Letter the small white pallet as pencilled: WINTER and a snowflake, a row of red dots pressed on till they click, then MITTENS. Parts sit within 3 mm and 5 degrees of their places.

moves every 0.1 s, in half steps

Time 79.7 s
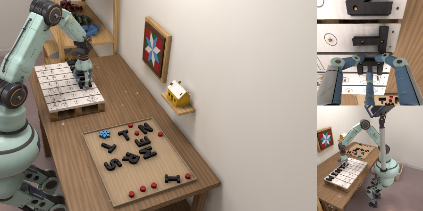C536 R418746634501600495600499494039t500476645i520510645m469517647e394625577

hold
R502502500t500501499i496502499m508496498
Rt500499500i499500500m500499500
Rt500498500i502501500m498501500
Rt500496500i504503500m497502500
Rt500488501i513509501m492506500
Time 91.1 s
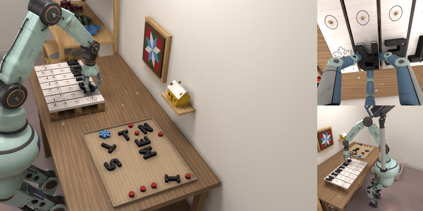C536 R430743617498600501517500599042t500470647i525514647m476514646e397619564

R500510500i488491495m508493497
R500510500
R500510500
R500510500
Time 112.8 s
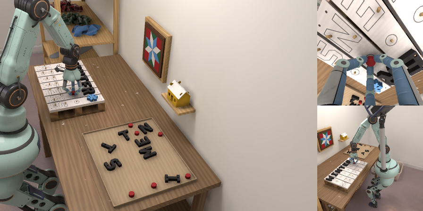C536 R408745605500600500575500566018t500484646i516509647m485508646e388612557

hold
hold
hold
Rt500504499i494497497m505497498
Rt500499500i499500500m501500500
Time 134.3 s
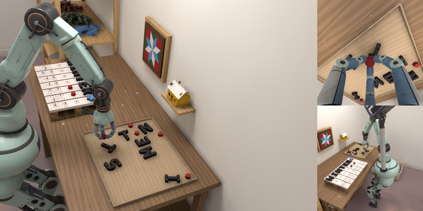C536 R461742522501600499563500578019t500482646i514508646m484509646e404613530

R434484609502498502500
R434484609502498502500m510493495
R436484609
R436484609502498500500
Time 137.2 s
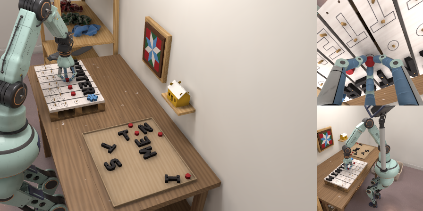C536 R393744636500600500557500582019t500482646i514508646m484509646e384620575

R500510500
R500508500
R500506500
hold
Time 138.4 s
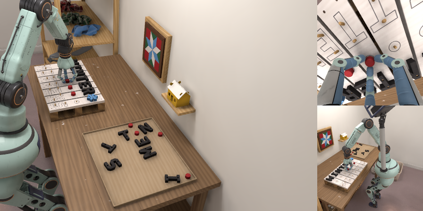C536 R393746636500600500557500582027t500478646i518510647m480511646e384621576

Rt500499500i503501500m499501500
Rt500499500i502501500
hold
R500498500
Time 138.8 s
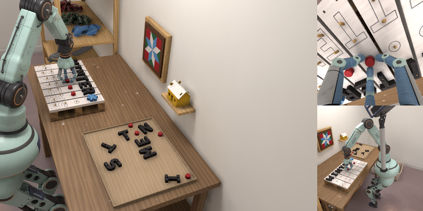C536 R393746636500600500557500582031t500477646i520512647m480512646e384621576

R500488500
R502476500
R507462495
R519454488500502500500
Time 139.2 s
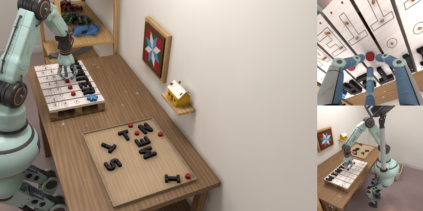C536 R394740636500600500558500582031t500477646i520512647m479512646e383619573

R545460473500504498500
R570474458500506498500
R593486446500508498500
R603494440500510498500
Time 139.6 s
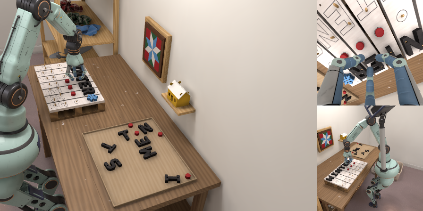C536 R411734626501600501562499579031t500477646i520512647m479512646e387615564

R605498438500510498500
R607500437500510498500
R607502437501512496500
R607500439501512496500
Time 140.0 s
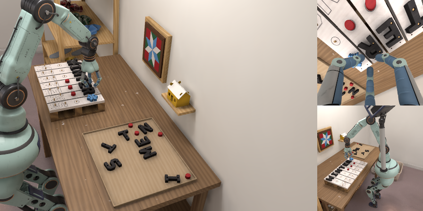C536 R434734612502600502568497573031t500477646i520512647m479512646e393614558

R609500439501514496500
R609502437501514496500
R609504437501514496500
R607508439499514496500
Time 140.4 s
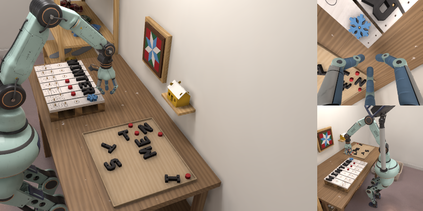C536 R458735598504600503576495565031t500477646i520512647m479512646e401617554

R605512440499512496500
R605516440501512496500
R607522439501514496500
R607526439501514496500
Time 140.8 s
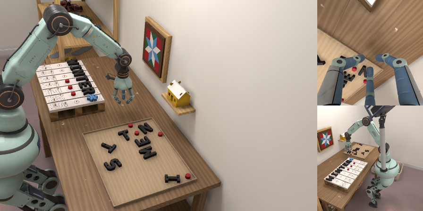C536 R482739584505600503582494557031t500477646i520512647m479512646e413623552

R605528440499512496500
R603530440499512494500
R605530438501512494500
R604528442501510496500
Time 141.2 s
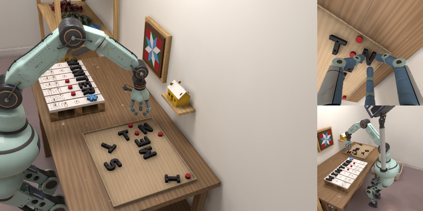C536 R505745570508600503586492550031t500477646i520512647m479512646e427634548

R602530444501510496500
R597534445501510496500
R586534453498508498500
R569534461498506498500
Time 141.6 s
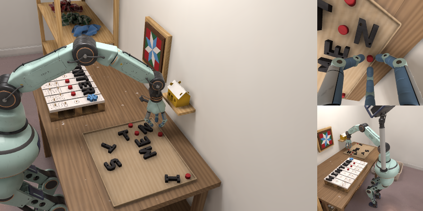C536 R524752558509600502589491544031t500477646i520512647m479512646e440650544

R543530478
R521524490
R507512497
R502504498500502498500
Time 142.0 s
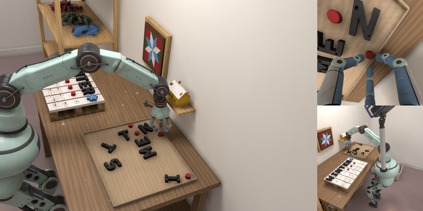C536 R529756556510599502590490543031t500477646i520512647m479512646e444657542

hold
hold
R500514502
R500526502
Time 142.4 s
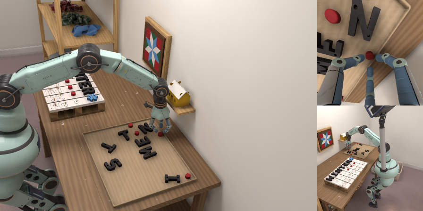C536 R529758556510599502590490543031t500477646i520512647m479512646e445657542

R502526500
R502520500
R502512500
R500506500
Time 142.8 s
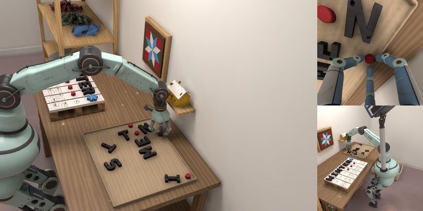C536 R529762556510599502590490543031t500477646i520512647m479512646e446660543

R499502496
R497502493
R498502491
R498504491
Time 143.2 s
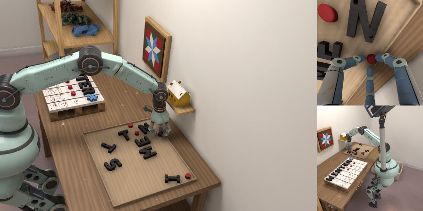C536 R529763554510599502590490543031t500477646i520512647m479512646e446660542

R498504491
R498504491
R496502491
R495502493
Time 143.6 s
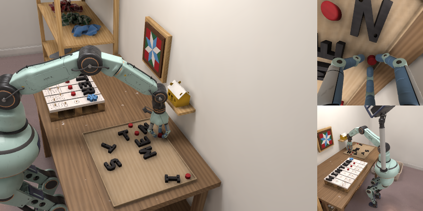C536 R528763553510599502590490543031t500477646i520512647m479512646e446659541

R499502496
R500504498
hold
hold
hold
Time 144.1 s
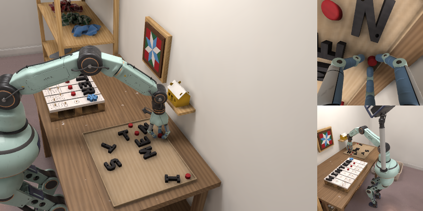C536 R528764552510599502590490543031t500477646i520512647m479512646e446659541

R505500503500498500500t500504500i495497500m504498500
R509500508
Rt500504501
Rt500504500i495497499m504498500
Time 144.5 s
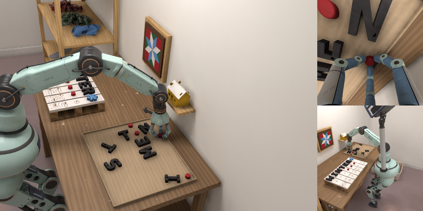C536 R529764553510599502589490543023t500480647i516509647m483510646e446660541

R500500500t500505500i495497500m504498500
Rt500501500i499499500m501500500
Rt500504498i495497497m505497497
Rt500507496i490494494m509495495
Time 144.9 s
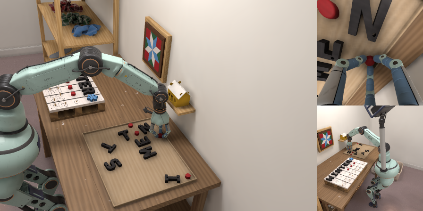C536 R529764553510599502589490543021t500482647i515509647m483510647e446661541

Rt500509495i488493493m511494494
R500498500i489494494
R500488500
R498476502t500508497
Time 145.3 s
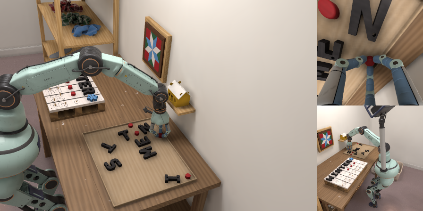C536 R529763553510599502590490543019t500483646i514509646m484509646e446660541

R491458506
R479446514500498500500
R453446531500494502500
R426450550500492502500
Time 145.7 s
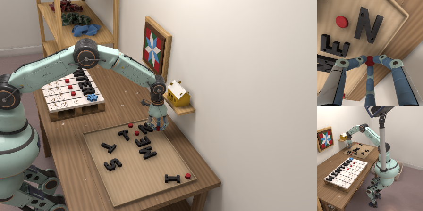C536 R524753557510599502589490545018t500483646i514508646m484509646e441650543

R410460561500490502500
R402466567499490504500
R400470567499490504500
R398472566499488504500
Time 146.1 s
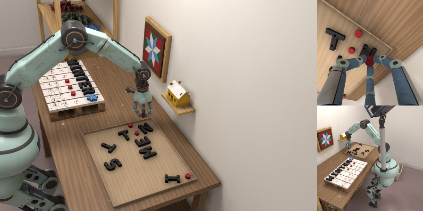C536 R503745571509600502585491552018t500483646i514508646m485509646e427634548

R398472568499486504500
R398472568499486504500
R398474568499486504500i491493495m509494495
R400476569499486504500
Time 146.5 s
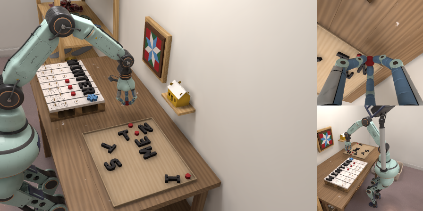C536 R480738586507600502579493561018t500483646i514508646m484509646e413623552

R400482569499486504500
R397488570499486504500
R397492570499486504500
R400496569499486504500i490496495
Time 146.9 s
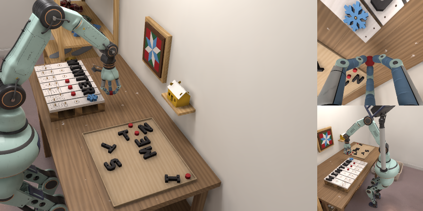C536 R457735602506600502572495569018t500483646i514507646m484509646e402618556

R400500569499486504500
R400502569499486504500
R399502571499486504500
R395504572499486504500
